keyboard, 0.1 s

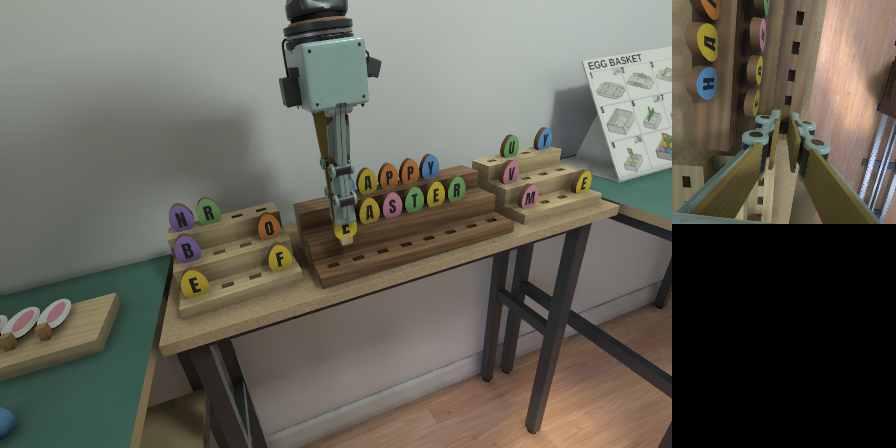R -16 223 504, 1 100 1, 32 0 -95, 10. Base. Camera 1144, -5 44 89, 99 11 0

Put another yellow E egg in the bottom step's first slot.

> a7 f7 s4 x10
